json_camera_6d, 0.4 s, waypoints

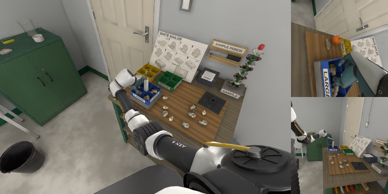R -41 -48 837, 39 60 70, -6 -74 67, 26, tips 15 18 124, 16 72 126, 7 45 63, -10 42 56, -22 42 51. Base. Head -24 49. Camera 694, 0 -65 -76
{"arm": {"position": [-0.041, -0.048, 0.837], "rotation": [-0.919, 0.306, 0.250, -0.065, -0.741, 0.668], "gripper": 0.026, "thumb": [0.015, 0.018, 0.124], "index": [0.016, 0.072, 0.126], "middle": [0.007, 0.045, 0.063], "ring": [-0.010, 0.042, 0.056], "little": [-0.022, 0.042, 0.051]}, "base": [0.000, 0.000, 0.000], "head": [-0.419, 0.854]}

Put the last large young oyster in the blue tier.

{"arm": {"position": [-0.043, -0.061, 0.822], "rotation": [-0.918, 0.307, 0.251, -0.066, -0.743, 0.666], "gripper": 0.023, "thumb": [0.015, 0.021, 0.124], "index": [0.015, 0.073, 0.126], "middle": [0.007, 0.044, 0.072], "ring": [-0.010, 0.040, 0.062], "little": [-0.021, 0.040, 0.056]}, "base": [0.000, 0.000, 0.001], "head": [-0.418, 0.854]}
